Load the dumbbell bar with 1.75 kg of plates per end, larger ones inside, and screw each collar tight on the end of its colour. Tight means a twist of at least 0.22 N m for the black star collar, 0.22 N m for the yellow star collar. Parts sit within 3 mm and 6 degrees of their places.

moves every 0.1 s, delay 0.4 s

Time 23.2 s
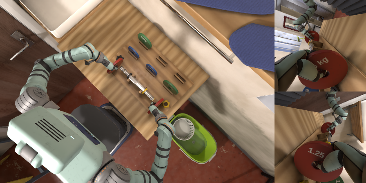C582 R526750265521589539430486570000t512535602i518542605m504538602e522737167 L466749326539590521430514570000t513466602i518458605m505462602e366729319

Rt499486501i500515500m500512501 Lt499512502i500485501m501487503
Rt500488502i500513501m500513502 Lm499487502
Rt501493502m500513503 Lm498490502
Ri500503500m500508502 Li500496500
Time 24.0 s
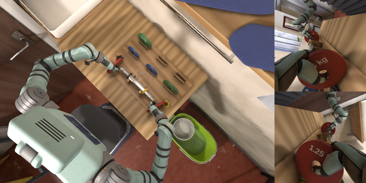C582 R526750265522590539430486570021t512521604i518557606m504552604e522737167 L466750326539590521430514570021t513479604i518443605m506446604e366729319

Rm499511502 Lm497492502
Rm499512502 Lm497491502
Rm499512502 Lm497491502
R499498502m499513502 Lm497490502
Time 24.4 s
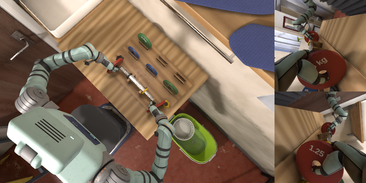C582 R526750265522589539430486570023t513521605i518558605m504554604e522737167 L466750326539590521430513570023t513480604i518442605m505446604e366729319

R500495502499500499500 L501495501501500501500
R501491501497501497500m499513502 L500490502503500503500m497489502
R501486500495502496500m499513502 L500485503504500504500m497489502
R501482499494502495500 L498482503505500506500
R501484499495501495500 L497484502505500505500
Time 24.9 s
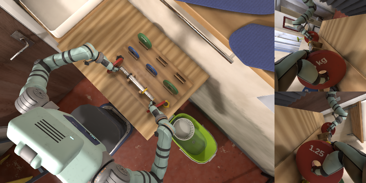C582 R526750265522589539430486570024t513520605i518558605m503555604e523737167 L465750325539590521430513570024t513480604i518442605m504445604e365729319

R501488498497501496500m501495500 L497487501504500504500m502504499
R500492498498501498500m501491499 L497492500m503507499
Rm501491499
Rm500495499 Lm501504499
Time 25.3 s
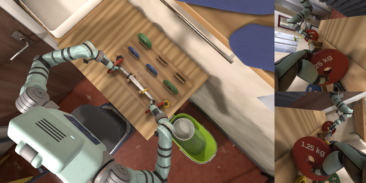C582 R527745265528590533431495572030t513520605i518558605m503567606e529733168 L465745327533590527430505571029t513480604i518441605m501435606e367724324

hold
Lm500501500
hold
L500498499
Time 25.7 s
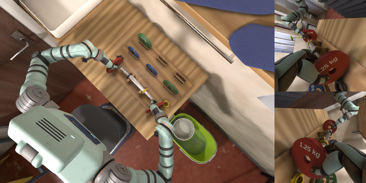C582 R528742264531590529432500573027t513520605i518558605m504561606e532730170 L464742328530591530430500571026t513480604i518441605m503440606e367721327

L501498499
hold
hold
hold
R497498497t500505500i500496500m500495500 L499499499t500495500i500505500m500505500
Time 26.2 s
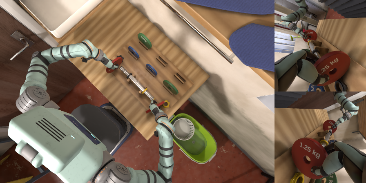C582 R528742264531591529432500573026t513520605i518558605m503559605e532730170 L464742328530591530430500571026t513480604i518441605m503442605e367721327

R494498496 L498499499
R494499496t500505500i500495500m500495500 Lt500495500i500505500m500506500
R496499497t500505500i500495500m500494500 Lt500496500i500505500m500506500
Rt500505500i500495500m500495500 L499498499t500496500i500505500m500506500
Rt500505500i500501500m500494500 Lt500496500i500505500m500506500
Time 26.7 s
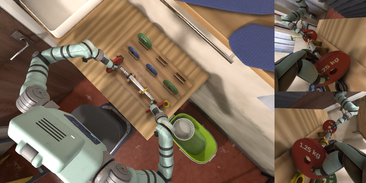C582 R528742264531591529432500573025t513521605i518558605m503558605e532730169 L464742328530591530430500571024t513479604i518442605m503443606e367721327

Rt500501500m500494500 Lt500501500m500500499
Rt500508497i499493498m500497498 Lt501486495i499508497m500505497
Rt502522491i499484495m500493496 Lt503472488i499516493m501510495
Rt504533482i499477490m501489493 Lt505464480i499522488m501513493
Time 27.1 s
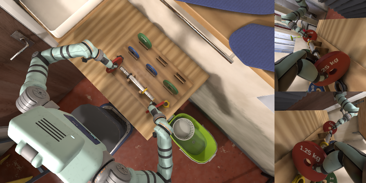C582 R526742263531590529432500573013t513527605i518553606m503551606e532730168 L464742328530591530430500571012t513474605i518449605m503449606e367721327

R499498499t504535481i499476489m501487493 Lt505466481
R499496499 L499496499t505466481i498522488m500514493
R499494499 L500494499
R499492500 L501491499
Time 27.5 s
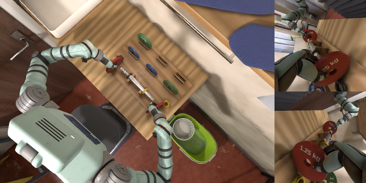C582 R526742263531591529432500573009t513528604i518552605m503549606e532730168 L464742328530591530430500571009t513472604i518451605m503450605e367721327

R499490502i499476488 L503489498
R499488504500499500500 L505488496t501466481i498523488m504511495
R499489507500498500500 L507490495
R498487508 L509487495
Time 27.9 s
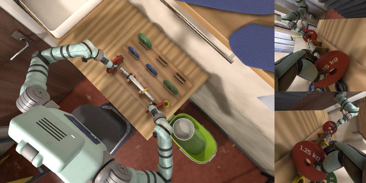C582 R526741263531591529432500573008t514530604i517551605m504549605e532729168 L464742328530591530430500571007t514471604i518451605m501452605e367720327

R499489508501499500500 L509489496
R500492507 L507492496
R499494505500499500500e500503511 L504494497t498466481
R498494502e499503507 L502494497
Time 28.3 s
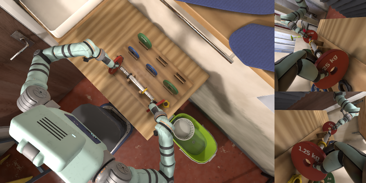C582 R526739266530591529431500572008t514529604i518551605m504549605e534728172 L467739327530591530430500571007t517471604i518451605m504452605e370719328

Re501500503
hold
L498495498
hold
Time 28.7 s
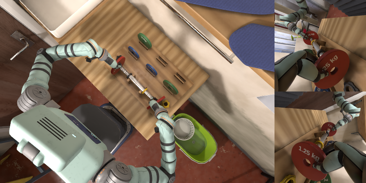C582 R527738270530591529430500571008t514529604i518551605m504549605e536728176 L471737326530591530430500571007t517471604i518451605m505452605e374719330

hold
hold
hold
R498495497 Lt497466481
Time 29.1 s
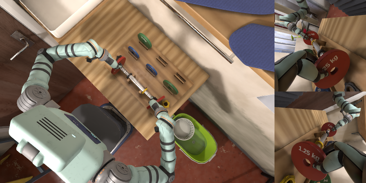C582 R527737270530591529430500571008t514529604i518551605m504549605e535728177 L471737326530591530430500571007t516471604i518451605m505452605e375719330

hold
Rt502533481
L498494498
hold
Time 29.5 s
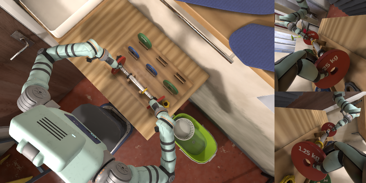C582 R527737270530591529430500571008t514529604i518551605m504549605e535728177 L472737326530591530430500571007t516471604i518451605m505452605e375719330

R498495498500499500500 L498495498
R498495499500497500500 L499495497500501500500
R497496501501495499500 L500495496500503500500t501467482m499514492
R496497502501493499500 L501496496500504500500
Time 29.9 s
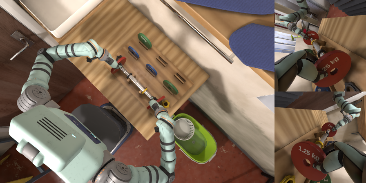C582 R527737270530591529430500571008t514530604i518551605m504549605e535728177 L471737326530591530430500571008t514471604i518451605m505451606e375719330

R495497503500493500500 L502496494500503499500
R493496504500495500500 L503495493501502499500
R492495504500497500500 L504495492
R491495504 L505494491
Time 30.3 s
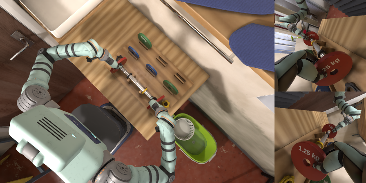C582 R527738270529591531427500568008t514530604i518551605m504549605e536728177 L472737326531591529432500573008t512471604i518451605m504450606e375719330

R492494504 L504494492
R494495503 L503495493
R496495501
Rt501533482 L499494497500500500500
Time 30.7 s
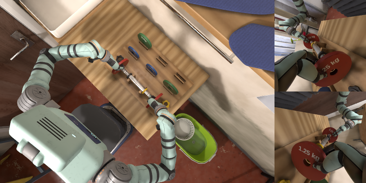C582 R524738273526591533422500562008t514530604i518551605m504549605e536728180 L474738324532590528434500575008t512471604i517451605m502450606e377720330

hold
hold
R499498498t500526488i498482492m500490495 L499497499t501474488i499517492m501511495
Rt500509497i499494498m500496498 Lt500491497i500506498m501504498
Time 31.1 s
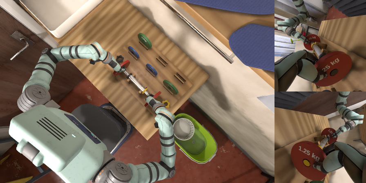C582 R522738275526591533421500562008t514530604i518551605m504549605e536728183 L476738322532590528434500575008t512471604i517451605m502450606e379720330

Rt501500500i501501500m500501500 Lt500501500i501500500m500499500
Rt501499500i502501500 Lt500501500i502499500m500498500
Rt500499500i501502500m500502500 Lt500501500i500498500m500498500
Rt500498500i500502500m500502500 L499499499t500501500i500498500m500497500
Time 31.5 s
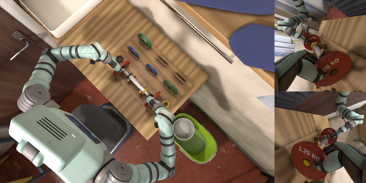C582 R522739275526591533421500562008t513529604i518551605m503549605e536728183 L476738322532591528434500575008t512471604i517451605m502450606e380720330

Rt500494500i500505500m500506500 Lt500505500i500494500m500494500
Rt499489500i500510500m500510500 Lt500511500i500490500m500490500
Ri500509500m500510500 Lt501510500i500490500m501490500
hold
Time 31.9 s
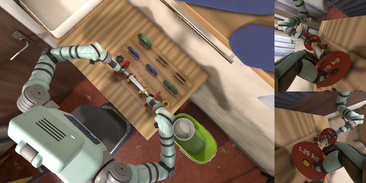C582 R522738275526591533421500562013t514527605i518553606m503551606e536728183 L476737321532590528434500575013t512474605i518449605m502449606e380720330

Lt501502500m501497499
Ri499500500
hold
hold
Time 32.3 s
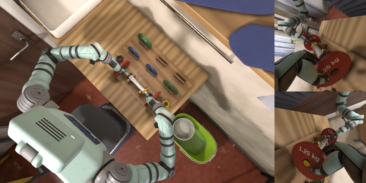C582 R522738275526591533421500562030t513518605i518562606m503560606e536728183 L476738321532590528434500575030t512483605i518440605m503439606e380720330

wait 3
R499498499501501501500 L499499499499500498500
R499498499503502503500 L499499499497499497500
R499498499506504506500 L499498500494498495500
R499498498508505508500 L498498500492498492500
R499498498509505509500 L498498499491498491500e491516486
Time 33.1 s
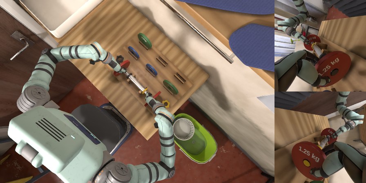C582 R522738275526591533421500562035t513515605i517563606m503563606e536728183 L476738321532590528434500575035t513485605i518437605m504436605e380720330

R499499499508505509500 L499498498491497491500
R497499502507505507500 L501499497493498493500
R494499504505503505500 L504499495495499495500
R489498509e491510510 L509499490497499497500
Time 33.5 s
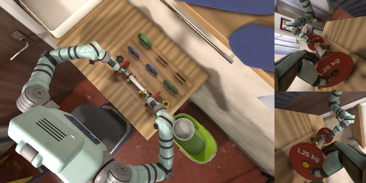C582 R522738275520590539425488565035t513515605i517563606m503563606e532732179 L476738321539590521433511573035t513485605i518437605m504436605e377723327

R486498514501501501500e494508517 L514499485
R483499516e496506519 L517498482
R482499517t501506500e496505520 L517498481t501494500
R484499514t501506499e496504517 L514498484t501493499
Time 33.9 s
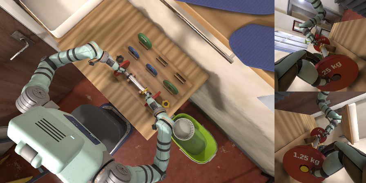C582 R520738276513587547432473568035t513515605i517563606m503563606e526737177 L477737320547587512433527569035t513485605i518437605m504436605e375729322

R487498510t501506499e496503513 L511498487
R491498506t501506499 L507499491t501493499
R495498503t501507499 L503498495t501494499
R497498501
